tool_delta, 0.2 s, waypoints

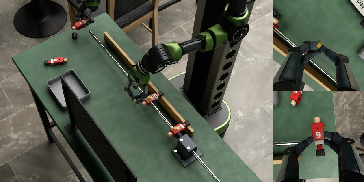R -252 1440 1420, -40 87 -29, -58 1 82, 25, tips 0 -21 145, 12 22 147, -12 20 146. L 8 1394 935, -10 94 -33, -96 0 29, 0, tips 0 11 144, 12 -10 146, -12 1 143. Base. Camera 1530, 1 82 57, 100 -1 0

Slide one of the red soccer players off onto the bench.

R528458507499501501485t500512496i500487496m500491497 L500500500500500500500t500494498i500512494m500500500 B500500500
